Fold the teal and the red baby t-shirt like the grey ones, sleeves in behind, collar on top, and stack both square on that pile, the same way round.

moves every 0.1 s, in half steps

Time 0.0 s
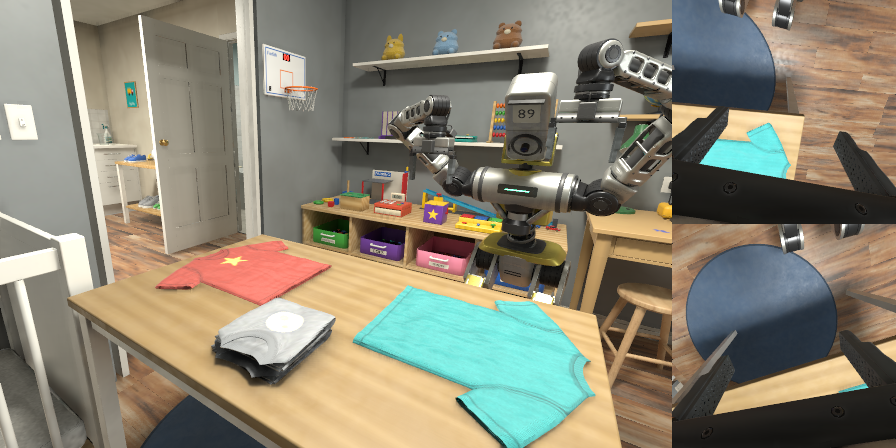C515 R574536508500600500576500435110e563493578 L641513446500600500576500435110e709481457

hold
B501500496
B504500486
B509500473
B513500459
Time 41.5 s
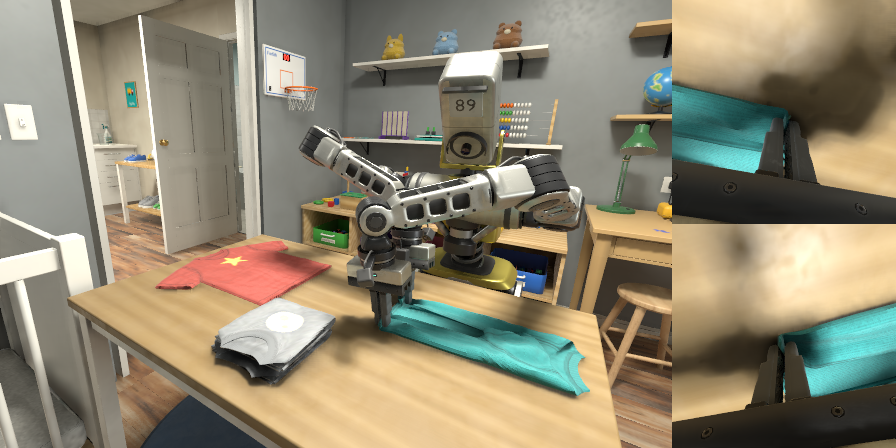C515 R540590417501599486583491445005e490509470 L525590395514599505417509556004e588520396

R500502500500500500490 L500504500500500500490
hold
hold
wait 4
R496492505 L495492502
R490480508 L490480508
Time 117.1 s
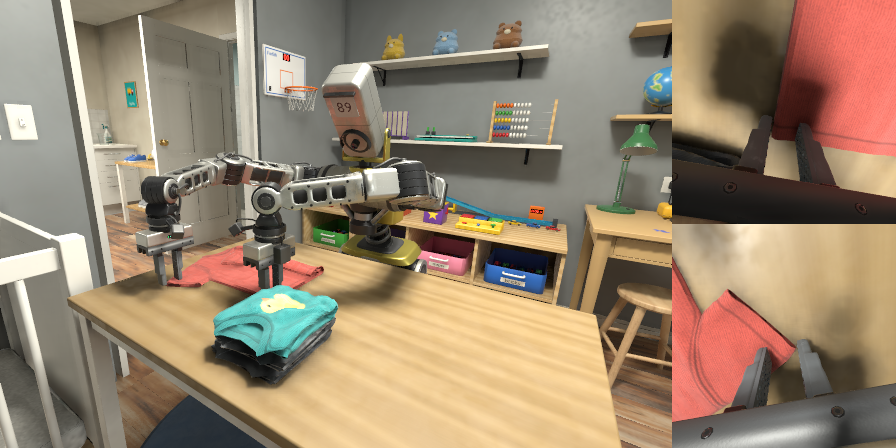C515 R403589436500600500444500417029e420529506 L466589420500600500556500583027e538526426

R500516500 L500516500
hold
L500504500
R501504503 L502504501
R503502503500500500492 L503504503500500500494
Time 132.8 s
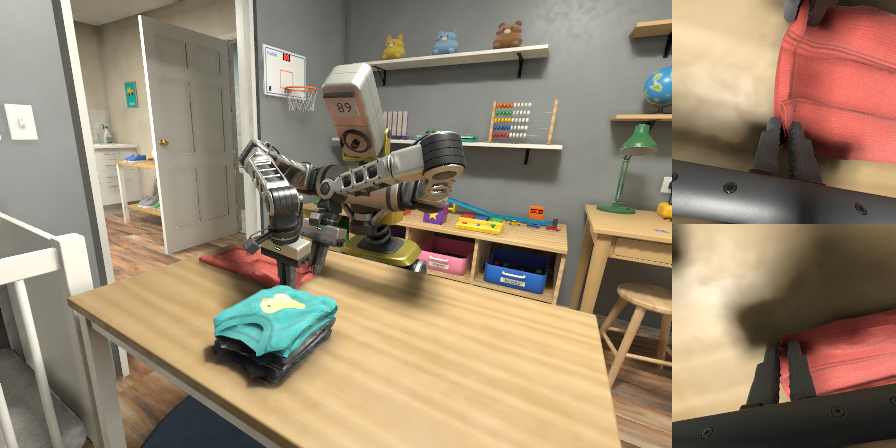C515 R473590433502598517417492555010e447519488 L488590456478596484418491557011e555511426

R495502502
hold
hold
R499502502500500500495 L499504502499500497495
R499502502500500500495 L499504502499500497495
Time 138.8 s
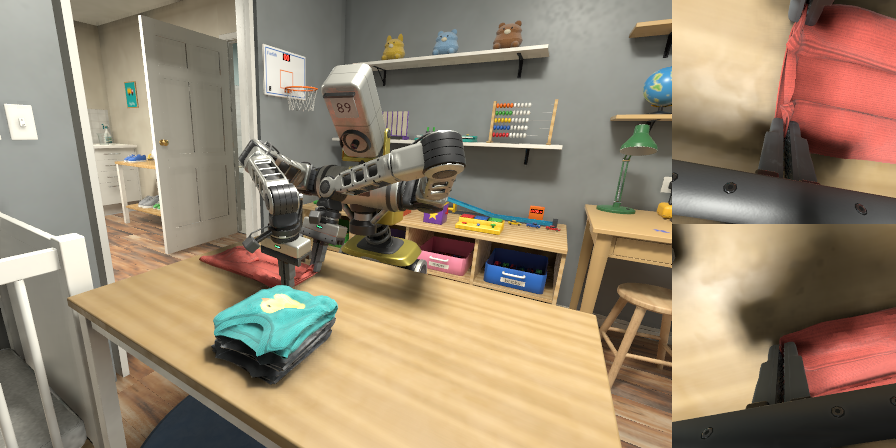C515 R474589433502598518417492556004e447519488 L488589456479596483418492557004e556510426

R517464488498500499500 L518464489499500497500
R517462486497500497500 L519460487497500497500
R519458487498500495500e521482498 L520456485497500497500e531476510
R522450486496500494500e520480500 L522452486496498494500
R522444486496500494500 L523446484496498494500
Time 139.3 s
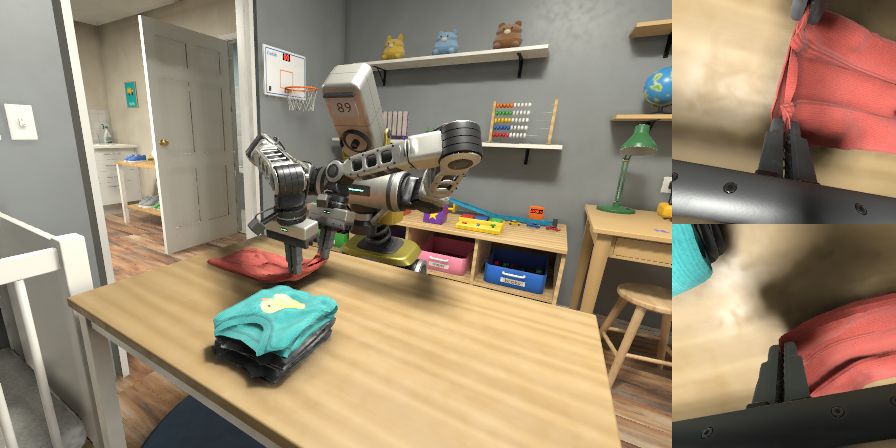C515 R479577429505599515417496556004e452515488 L494577452482596481418496557004e564505427

R519444487496500494500 L520444485494498493500
R519442487494502493500 L519442487495498491500
R518442490494502493500 L516440490495500491500
R513440491496500494500 L514440489496500494500
R512440492496500494500 L513440491496498494500
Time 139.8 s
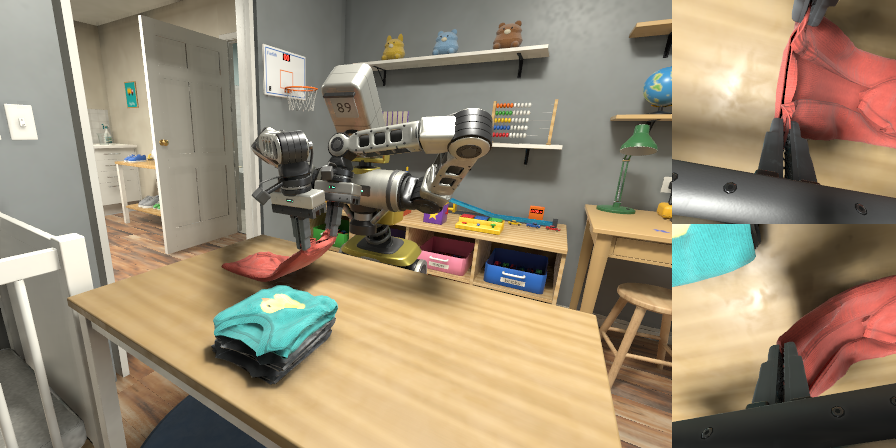C515 R484561426511599511417503556004e457511488 L499561448488597477417503556004e570500431

R510444493496500494500 L511442494496498494500
R506464496497500497500 L505464498
hold
L498502499498500499500
L500502500
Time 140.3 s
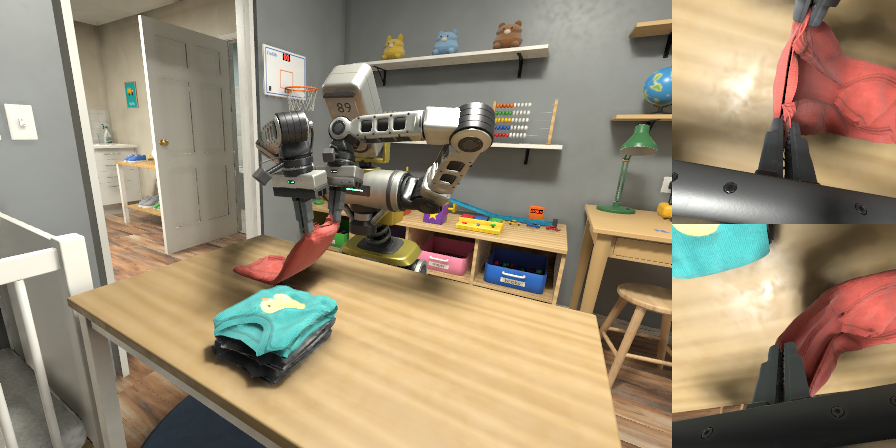C515 R485553425514599509417507556004e459509488 L500553448491596475417507555004e571497433

L500500500
hold
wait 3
R501500498
R489502506499500497500 L490502507
R472504518 L474504519499500497500
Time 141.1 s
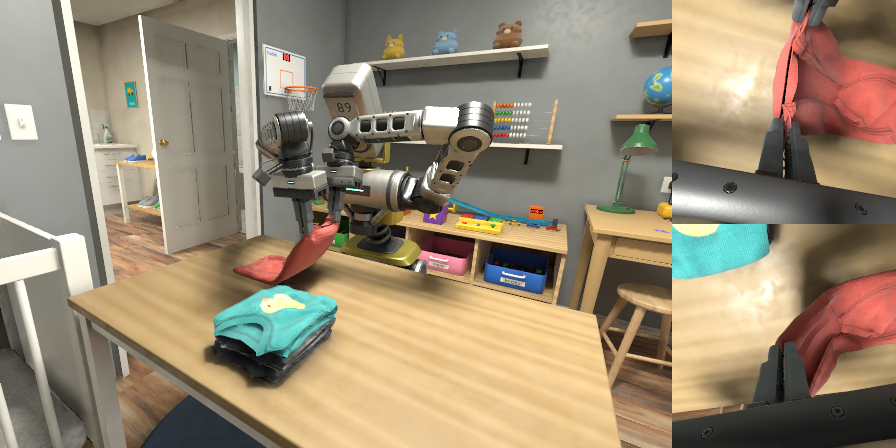C515 R485554425515599509418507556004e458509489 L500553448491596474417507555004e570497433

R455504530497502497500 L458504529498500495500e443480518
R452506533497500497500 L454506532498500495500
R449506534497500497500 L452506533497498497500
R448508536497500497500 L448508536497498497500
R445508538498500495500 L445510538497500497500
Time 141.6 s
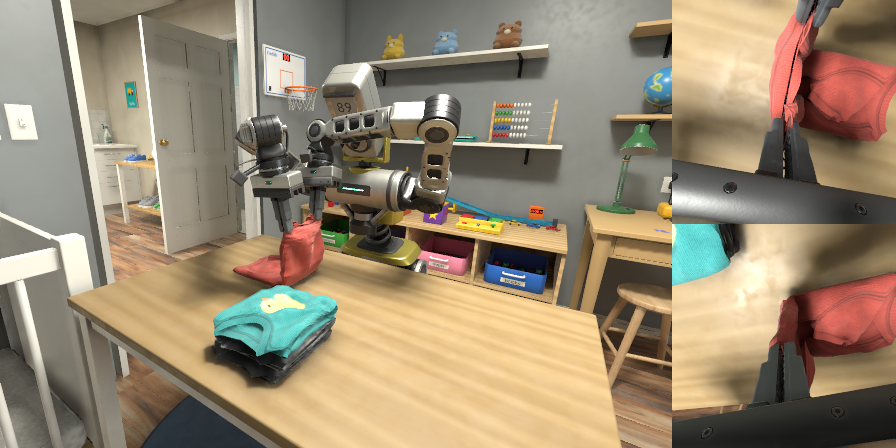C515 R472555434518598506418511556004e441505499 L487555457495596472417512554004e553493439

R443510538498500495500 L443512538497500497500
R444516536497500497500e450498545 L444516536497500497500
R446522537497500497500 L446522537497500497500
R448528536 L448530536
R449536534497500497500 L449536534497500497500
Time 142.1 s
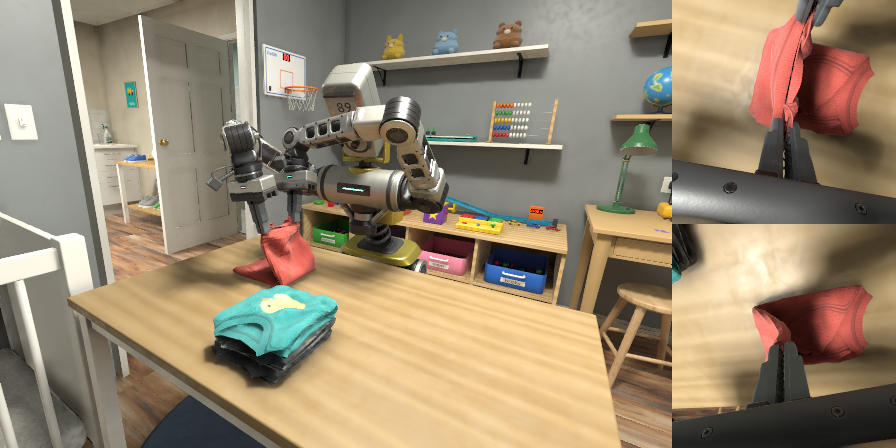C515 R457560444522598504419516556004e427506511 L472560467498595470417516554004e534494447

R453542531497500497500 L453542531
R455544530498502495500 L455544530497498497500
R462546524 L462546524
R466548522499500497500 L468548523497500497500
R472550518497500497500 L474550519497500497500
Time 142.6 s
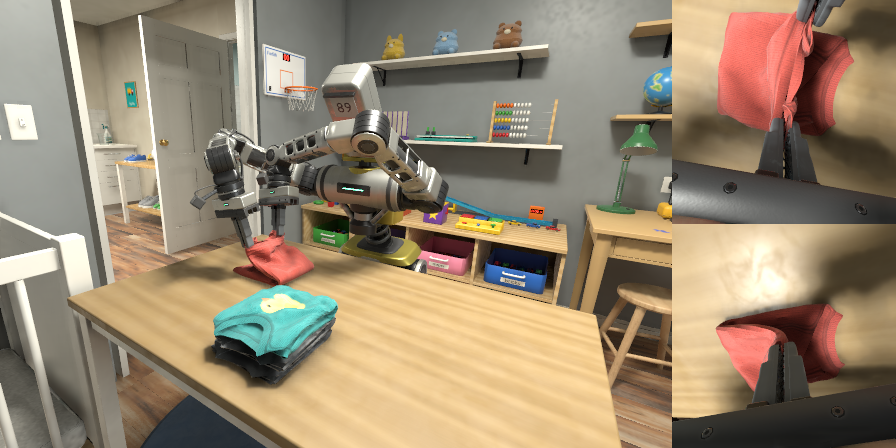C515 R447571451525597502420519557004e417513520 L462571474502595468417519553004e519501456

R477550516497500497500 L477550516497500497500
R483550512497500497500 L483550512497500497500
R488550508497500497500 L488550508
R491538505497500497500 L491538505498500499500
R497518503 L497518503
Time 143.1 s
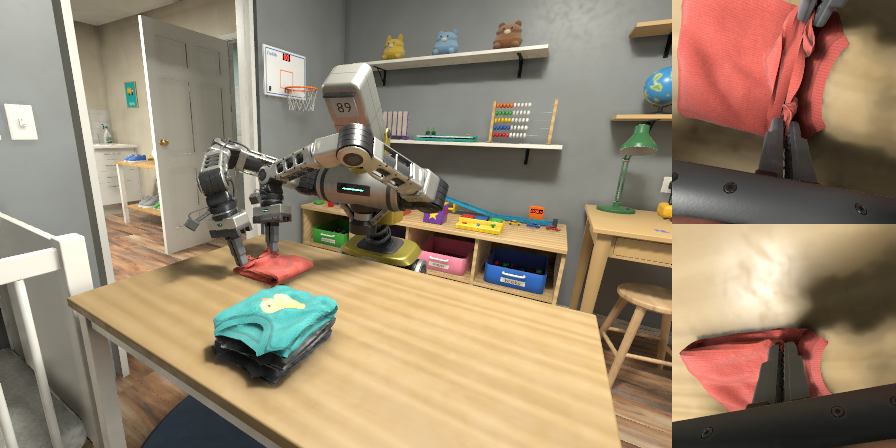C515 R442585454528596499421524556004e412520524 L457585477505594466418524552004e512509460

hold
hold
hold
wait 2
R501498498
hold
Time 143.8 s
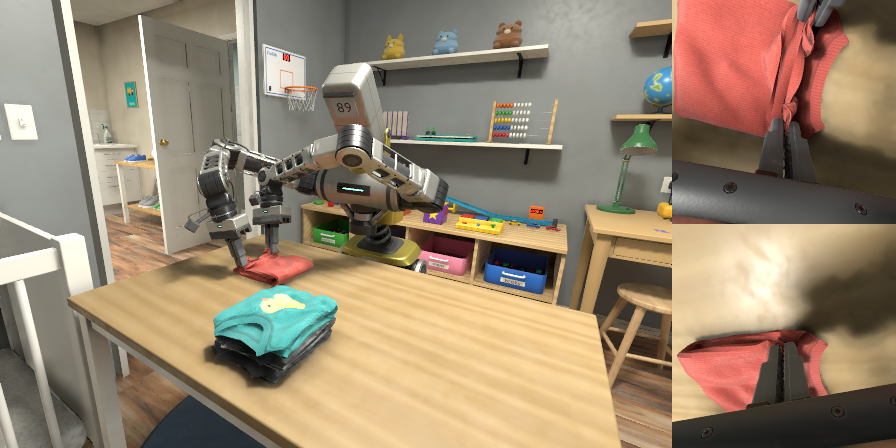C515 R442586454529596499421524556004e412520524 L457585477505594465418524552004e511509461

R500498500
hold
hold
R499498502500500500507 L500498500500500500507
R497498501500500500518 L497496501502500501518
R497496503e502492501 L497496503
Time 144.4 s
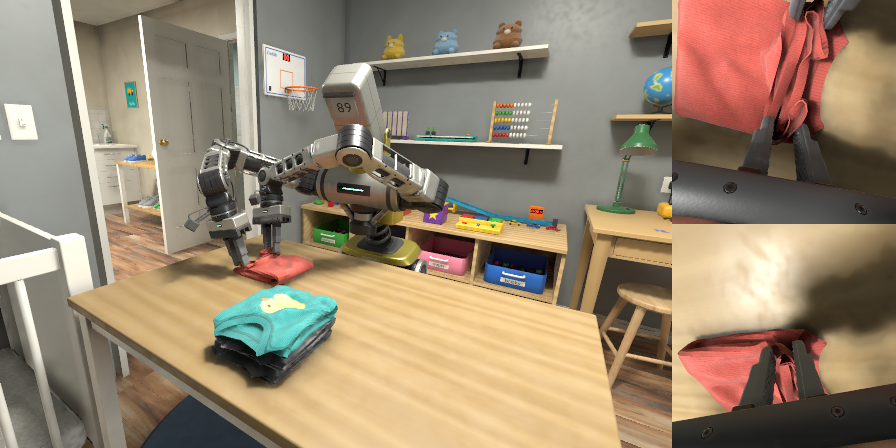C515 R441585455528596499421524556022e412520525 L457585477505594466418523552022e511509460

R497494503 L497496503501500503500
R499480502502502501500 L499482502503502503500
R499468502505502504500 L500466500504502506500
R502464501506502507500 L504462502504502506500
R502468501505502509510 L505468503504502506510
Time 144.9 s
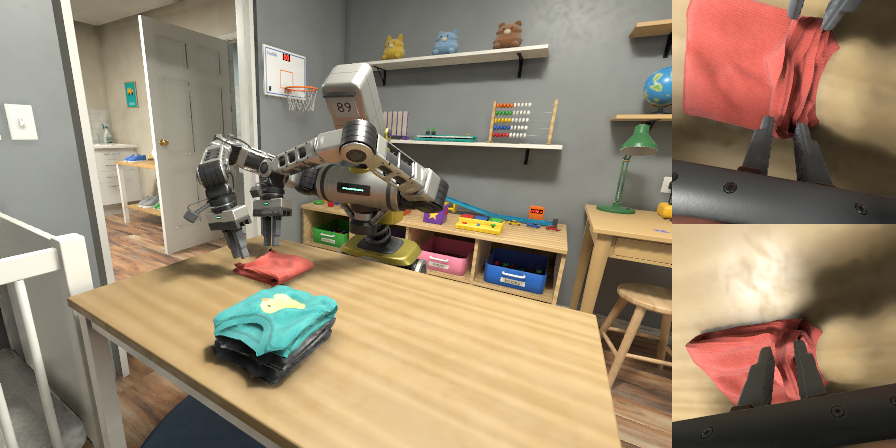C515 R441579455526597501421521557022e413516524 L456579478501595468418519554022e514505459

R504472502507504510500 L505474503506504507500
R508476502508504510500 L510478502507504508500
R519482498508506510500 L521482498507502508500e531490470
R531484495510508511500 L531484495507502510500e539488463
R542486491511510514500 L541486492508504512500
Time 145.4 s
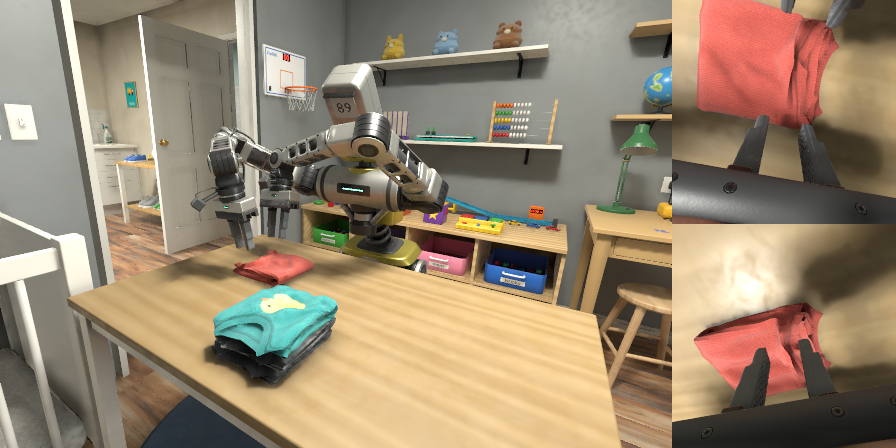C515 R445573455517598507422509562032e418510520 L461573478492596474418509557032e522502452

R548490491510510516500 L549490490508504512500
R548496491510510516500 L551496490508504510500
R546500490510510516500 L549500490508504510500
R548504491510512516500 L551506490509504513500
R550508492510512516500 L553508489509506513500
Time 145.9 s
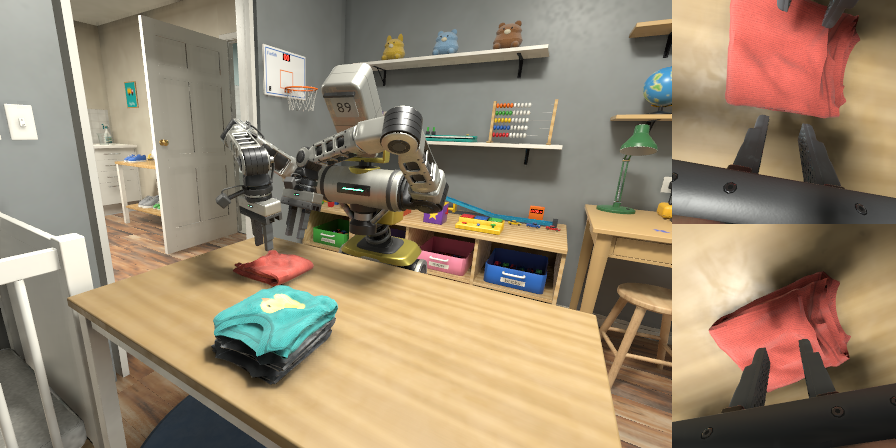C515 R458572452503599516429491570032e430505509 L474572475480596482420495560032e538499440

R552512493510512516500e554488459 L555512490509506513500
R549516494509512515500 L553516491508506512500
R530510496504508511500 L534510494506504507500
R510504498 L512504499
hold
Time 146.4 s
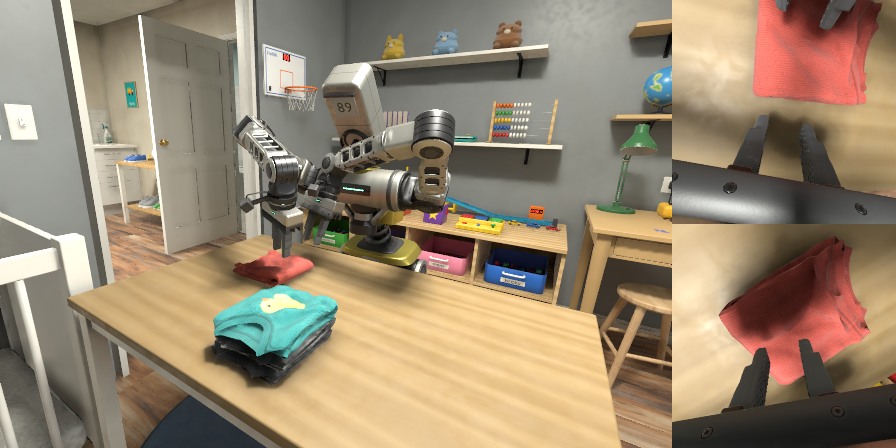C515 R467575451494597522437479574032e440503501 L485575473471595489424484563032e551501433

hold
B501500501
B509500508
B522500518
B531501525
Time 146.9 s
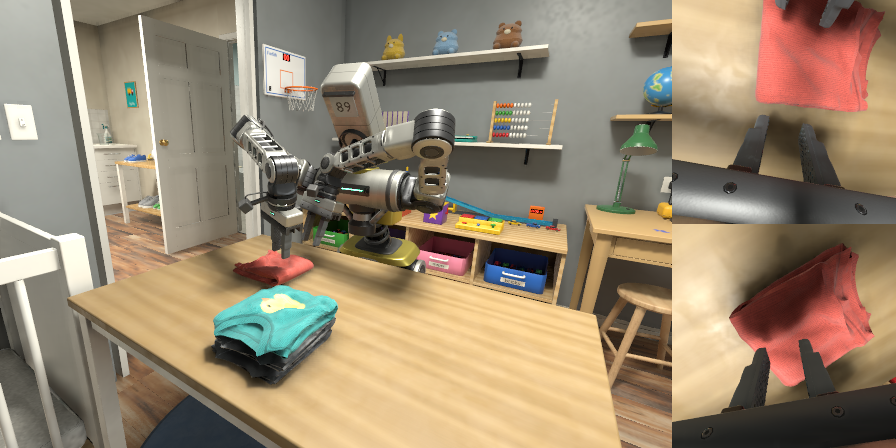C515 R467574446494597522435479573032e438503496 L484575469472595488422485561032e551501430

B527501522
B514500511
L501498503
hold
hold
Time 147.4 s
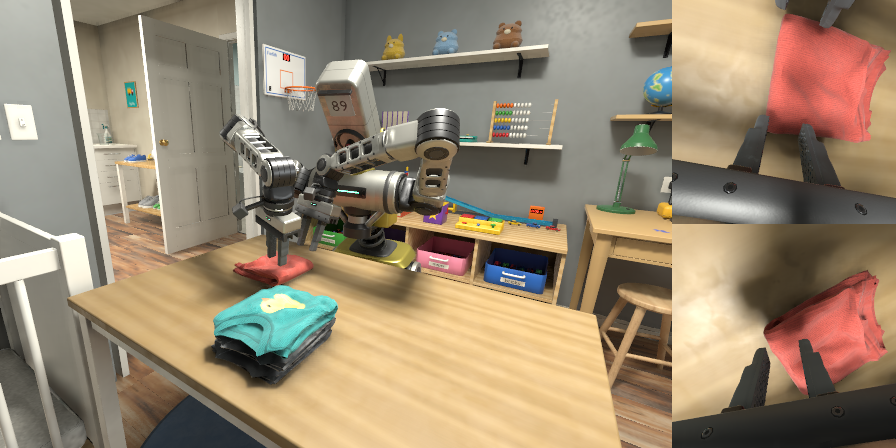C515 R467575437493597522432479570032e436503486 L482575461472595487420485558032e551501425

hold
hold
R503516499501500498500 L503516499504498502500
R505534498504502495500 L505532498505496504500
R506542496507502494500 L506540496505496504500
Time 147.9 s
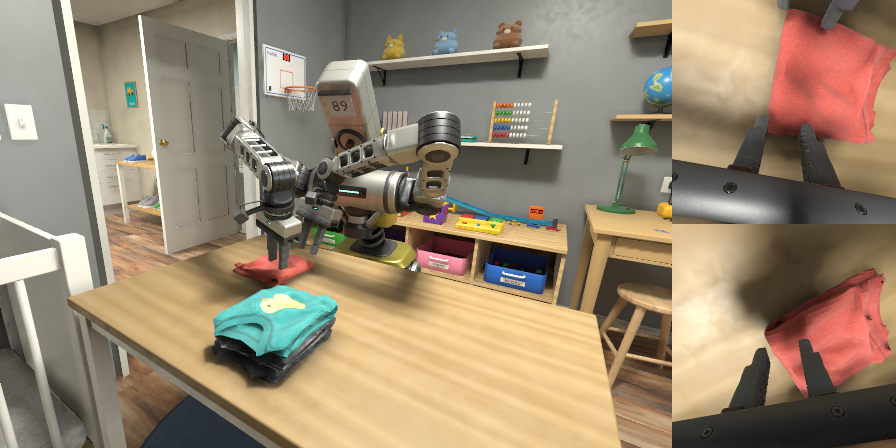C515 R467578437494597523432479570032e436505485 L483578461471595488419482556032e551503424

R508538497504502495500 L503538497505498504500
R505530498502502496500 L503530497503498503500
R500522500 L503522499
R500520500 L500518500
R500520500 L500520500
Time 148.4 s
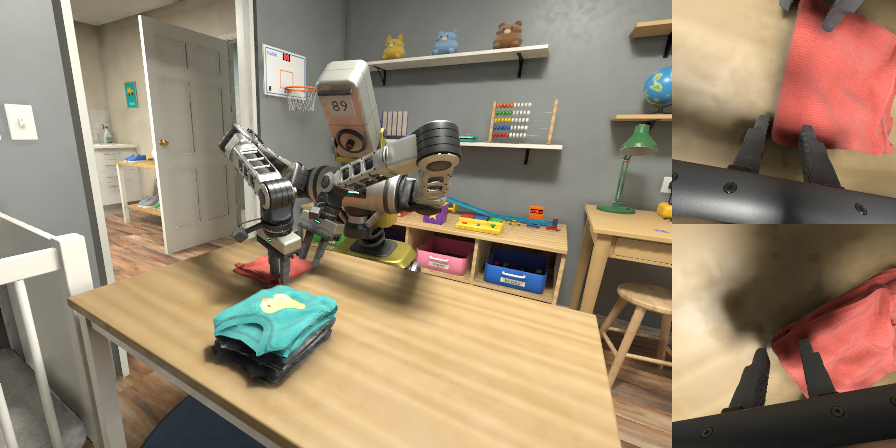C515 R468586437497597526432480571032e435510482 L484586460469594489419479555032e550507421

R500520500 L500520500
R500518500 L500518500
R500512500 L500510500
hold
R497500503 L498502504
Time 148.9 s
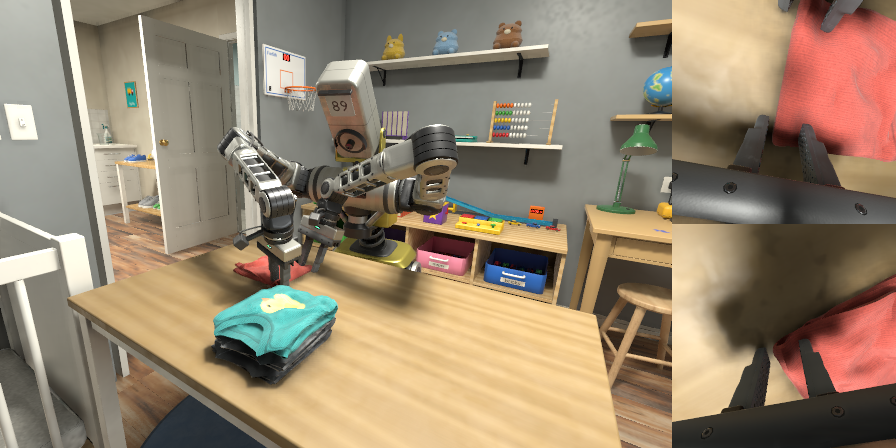C515 R468590437497597526432479571032e435512481 L484589460469594489419479555032e549508421

R496500505500500500493 L496502505500500500493
R495500506 L494500504
R495500506500500500490 L494500504501500498492
R493500506500500500490 L491500505
R493500506500500500492 L491502505500500500491
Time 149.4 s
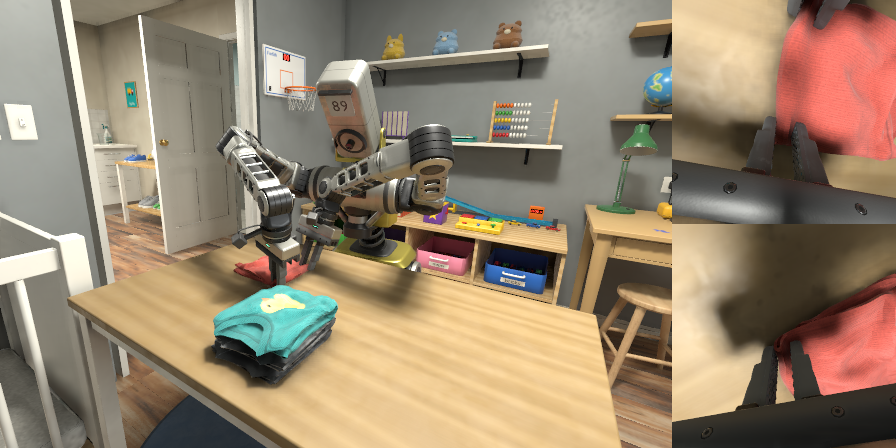C515 R467589438497597525432479571015e434511482 L482589461469595490419480555018e547508421

R493500506500500500492 L494502504500500500491
R496502505 L495502502500500500495
L497502503500500500495
hold
hold
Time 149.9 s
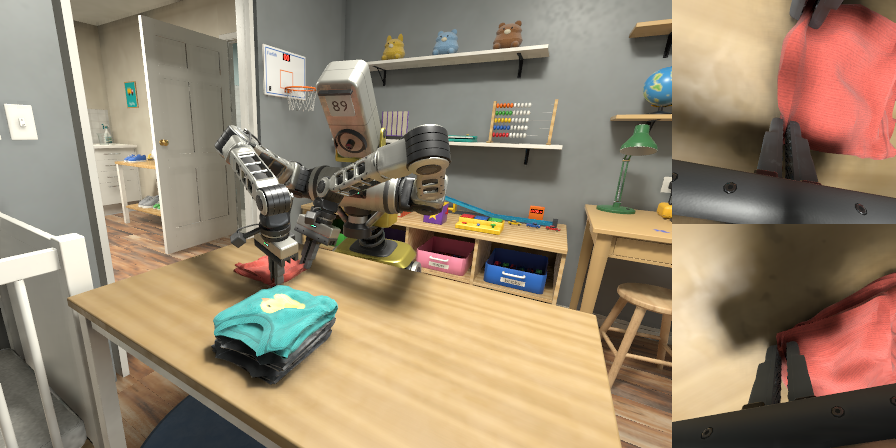C515 R466589439497597525432479571008e433511483 L481589462469594489419479555005e546508422

R492486503497500497500 L495486502498500495500
R489468506494500493500 L491470505495500491500e487474518
R488460508491500491500 L488462508493500490500e485470524
R490460507491500491500 L490460507493500490500e485474522
R491458505493500492500 L491458505493500490500e488476521
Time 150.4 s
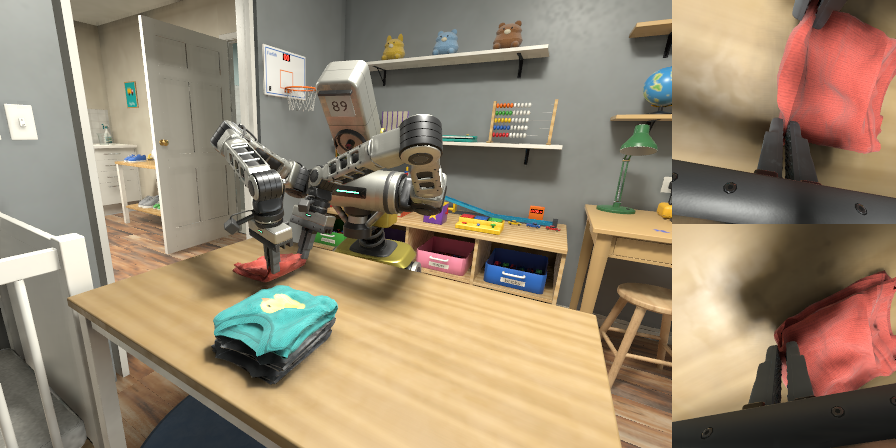C515 R464583440502598521431486571008e428507489 L479583463475596486418486555005e543503426

R491456505493500492500 L491456505493500490500
R491456505493500492500 L490456507495500491500
R492456503493500492500 L491456505495500491500
R492454503491500491500 L494456504493500490500
R492454503491500491500 L494454504493502490500
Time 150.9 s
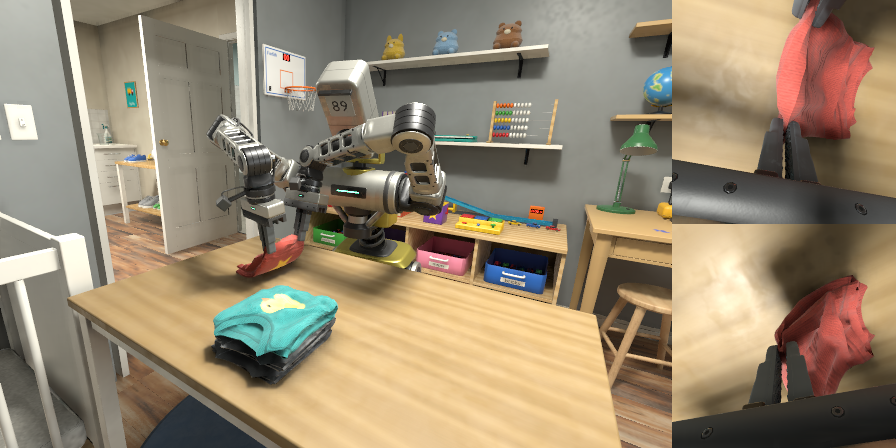C515 R462571441509599513431497572008e423503498 L477571464483597481417497556005e540498432

R492452503493502492500 L493450501493502490500
R491450500493502492500 L494450499493502490500
R491448500492502494500 L494450499493504490500
R491450500492502494500e494484528 L494450499493504490500
R492452498491504491500e495486526 L494452495493504490500
